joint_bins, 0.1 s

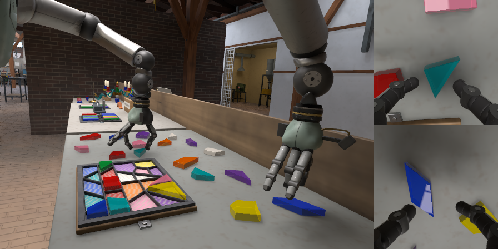R joints 90 26 -115 53 -72 15 -74, 652 -306 75, -4 -1 -100, -97 -23 4, 52, tips 0 -36 145, 23 102 129, 0 34 147, -23 102 129. L joints 91 41 -116 102 -66 -3 -50, 487 232 38, -4 0 -100, 94 -34 -4, 45, tips 0 32 145, 23 -103 129, 0 -30 147, -23 -103 129. Torso joints 850. Base. Camera 155 -595 298, 54 82 -19, 84 -54 5

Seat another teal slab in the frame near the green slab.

128 128 128 128 128 128 128 106 128 128 128 128 128 128 128 128 128 128 128 128 125 127 127 126 130 127 127 90 128 128 128 128 128 128 128 128 128 128 128 128 128 128 128 128
